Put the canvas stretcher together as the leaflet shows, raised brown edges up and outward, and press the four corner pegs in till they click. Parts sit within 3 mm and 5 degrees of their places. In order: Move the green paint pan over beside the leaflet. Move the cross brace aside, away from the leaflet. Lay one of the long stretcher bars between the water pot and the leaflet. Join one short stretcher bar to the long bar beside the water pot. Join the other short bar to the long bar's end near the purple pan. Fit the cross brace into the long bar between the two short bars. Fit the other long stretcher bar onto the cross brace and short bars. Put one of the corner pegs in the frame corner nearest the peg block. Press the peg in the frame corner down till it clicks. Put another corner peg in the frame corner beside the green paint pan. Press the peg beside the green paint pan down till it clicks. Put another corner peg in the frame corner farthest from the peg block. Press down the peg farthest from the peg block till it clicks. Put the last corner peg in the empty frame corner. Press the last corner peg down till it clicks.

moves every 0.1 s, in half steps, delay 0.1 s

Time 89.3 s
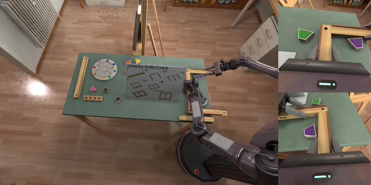C566 R640770416420559506507500600040e727689354 L602770401506559581600500493040e582697277

L502496498500500500500
hold
L501498496
hold
R499498496
R500496498
hold
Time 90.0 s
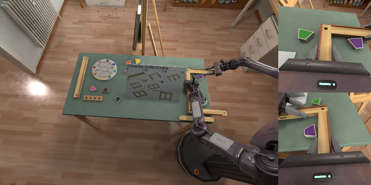C566 R640770416420559505507500600040e727689354 L603770401505559581600500493040e582697277

hold
R500498498
hold
hold
R499496496502500500513 L501496496500500500512
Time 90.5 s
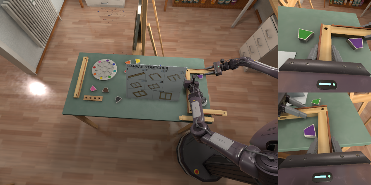C566 R640770417420559505507500600040e727689354 L603770401505559581600500493040e582697277

hold
R501498496500500500500
hold
hold
hold
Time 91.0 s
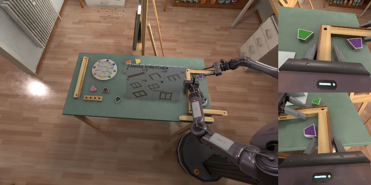C566 R640770417420559505506500600053e727689354 L603770401505559581600500493052e582697277

R499482496 L497484497
R498458492 L499458496
R492444471500500500495 L511440485
R481442441 L531436465
R472452416 L534444438500498500500
R466466401500500498500 L520458412500496500500
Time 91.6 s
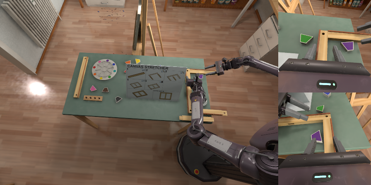C566 R638760411420559505506500600053e737688352 L606759397505559581600500494052e575696272

R461476396 L499470398500494500500
R459480396 L481478394500492500500
R461482396500498500500e513516475 L471480396500492500500
R463484395 L466482397500492498500
R463486395500500498500 L461484396500492498500
